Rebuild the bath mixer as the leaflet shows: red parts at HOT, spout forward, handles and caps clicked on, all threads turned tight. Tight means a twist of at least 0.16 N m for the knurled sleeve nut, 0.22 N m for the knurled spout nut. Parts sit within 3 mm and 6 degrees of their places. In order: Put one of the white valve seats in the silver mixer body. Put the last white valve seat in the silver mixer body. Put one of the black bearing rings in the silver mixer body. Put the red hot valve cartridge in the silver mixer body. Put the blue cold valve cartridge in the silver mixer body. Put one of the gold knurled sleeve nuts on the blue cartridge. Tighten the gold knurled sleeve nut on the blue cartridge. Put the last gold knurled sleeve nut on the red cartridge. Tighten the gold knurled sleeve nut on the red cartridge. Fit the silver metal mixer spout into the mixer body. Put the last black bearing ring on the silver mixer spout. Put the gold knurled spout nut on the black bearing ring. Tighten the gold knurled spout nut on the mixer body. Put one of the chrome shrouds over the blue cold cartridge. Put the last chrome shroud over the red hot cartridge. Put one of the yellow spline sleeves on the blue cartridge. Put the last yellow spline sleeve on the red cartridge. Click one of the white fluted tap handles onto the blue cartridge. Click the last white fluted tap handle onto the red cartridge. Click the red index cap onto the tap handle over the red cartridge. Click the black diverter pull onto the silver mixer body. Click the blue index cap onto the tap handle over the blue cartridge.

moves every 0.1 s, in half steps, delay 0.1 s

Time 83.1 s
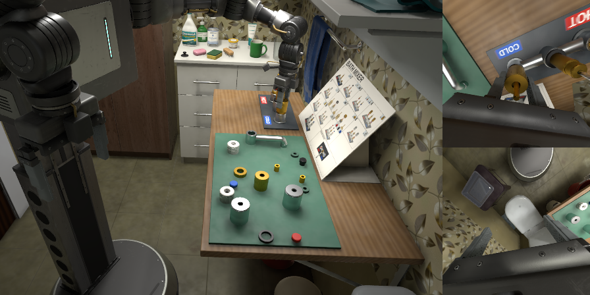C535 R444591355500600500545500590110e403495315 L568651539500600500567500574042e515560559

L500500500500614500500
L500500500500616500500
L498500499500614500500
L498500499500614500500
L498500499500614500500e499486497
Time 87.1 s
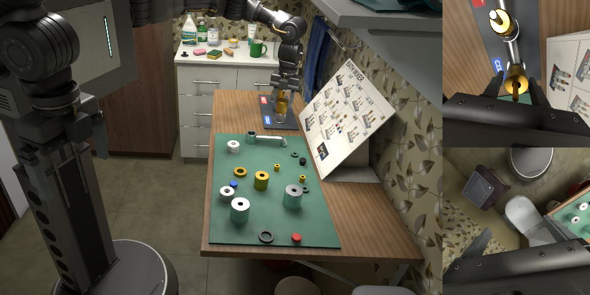C535 R444591355500600500545500590110e403495315 L568651539501600500595499467052e515560559

L500500500500382500500e500506500
L497500501499382502500
L498498499499384502500
L500498500500384500500e501496498
L500500500500384500500
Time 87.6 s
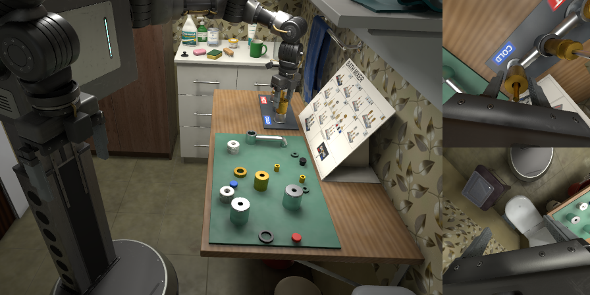C535 R444591355500600500545500590110e403495315 L568651539500600500578500562052e515563559

L500500500500384500500
L498502499500382500500e500498500
L500500500500382500500
L500498500500384500500
L500498500500384500500
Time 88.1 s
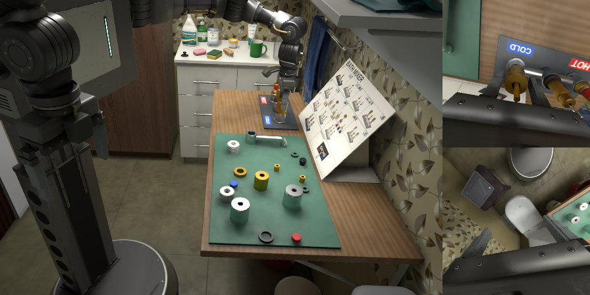C535 R444591355500600500545500590110e403495315 L568651539500600500490500600052e515562559

L500500500500390500500
L500500500500426500500
L500500500500468500500
hold
hold
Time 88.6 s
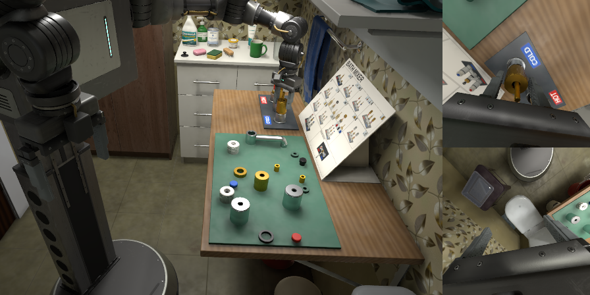C535 R444591355500600500545500590110e403495315 L568651539500600500434499575052e515564559

L498500499500500500480
hold
hold
hold
L499498502500508500500
L499500502500544500500e503490499
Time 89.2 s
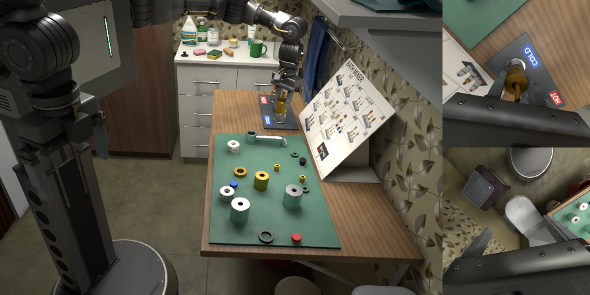C535 R444591355500600500545500590110e403495315 L568651539500600500434500575042e515564559

L499500502500586500500
L500500500500610500500
L500500500500616500500
L500500500500618500500
L500500500500618500500
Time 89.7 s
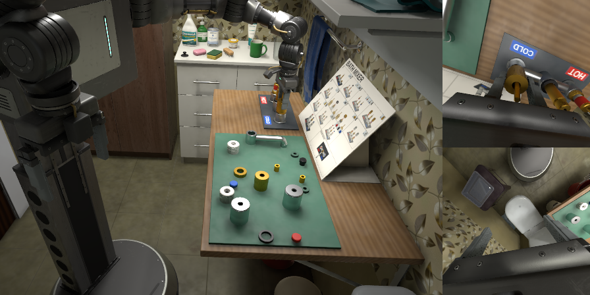C535 R444591355500600500545500590110e403495315 L568651539500600500495500600042e515562559

L500500500500618500500e503488499
L500500500500618500500
L500500500500616500500
L500500500500616500500
L500500500500618500500e504486497
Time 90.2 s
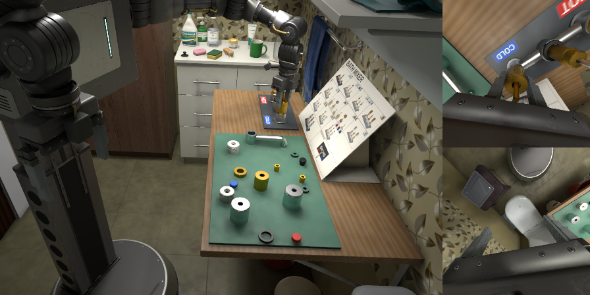C535 R444591355500600500545500590110e403495315 L568651539500600500581500558042e515560559

L498500499500618500500
L498500499500618500500
L498500499500616500500
L498500499500616500500
L498500499500618500500
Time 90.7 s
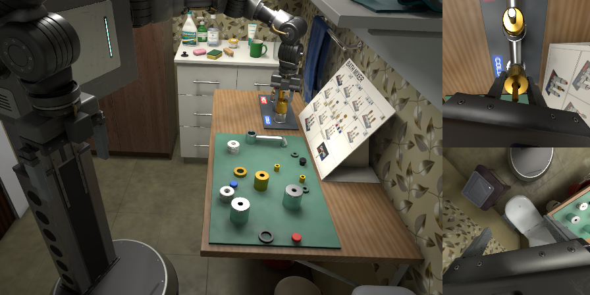C535 R444591355500600500545500590110e403495315 L568651539500600500593500463042e516557559

L498500499500618500500e506484496
L498500499500616500500
L498500499500616500500
L497500501500616500500
L497500501500616500500
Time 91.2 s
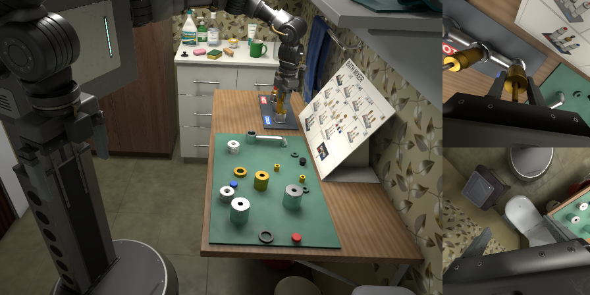C535 R444591355500600500545500590110e403495315 L568651539500600500519500402042e516554557

L497500501500616500500
L497500501500618500500
L497500501500618500500e501502503
L497500501500616500500
L497500501500616500500
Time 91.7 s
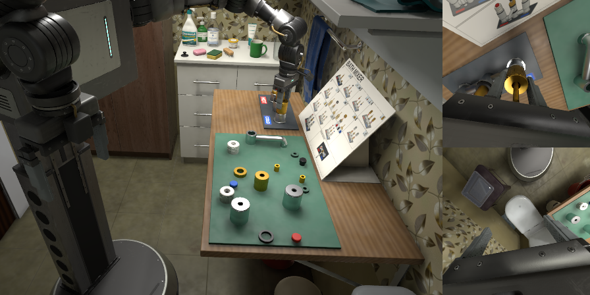C535 R444591355500600500545500590110e403495315 L568651539500600500428500431042e517553557

Re502500501 L497500501500616500500e499502502
L499500502500610500510
L499500502500572500509
hold
hold
